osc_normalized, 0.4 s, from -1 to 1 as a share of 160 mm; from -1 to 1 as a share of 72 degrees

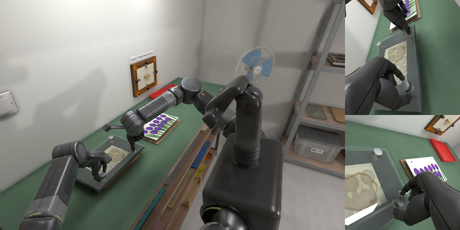R 535 -96 77, 0 1 -100, 61 -79 0, 19, tips 15 23 124, 15 71 125, 6 43 74, -10 40 66, -21 39 60. L 533 105 78, 0 1 -100, -39 92 1, 19, tips 15 -23 124, 15 -70 125, 6 -44 74, -10 -41 66, -21 -39 60. Base. Camera 45 435 652, 41 -77 -50, -88 -47 1

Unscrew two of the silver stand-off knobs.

[-0.002, 0.002, 0.000, -0.003, -0.002, -0.292, 0.79, 0.000, 0.033, 0.000, 0.001, -0.030, 0.000, 0.000, 0.000, 0.000, 0.000, 0.000, 0.000, 0.000, 0.000, 0.000, 0.001, 0.000, 0.000, -0.008, -0.003, -0.291, 0.81, 0.000, -0.036, 0.000, -0.001, 0.029, 0.000, 0.000, 0.000, 0.000, 0.000, 0.000, 0.000, 0.000, 0.000, 0.000, 0.000, 0.000, 0.000]
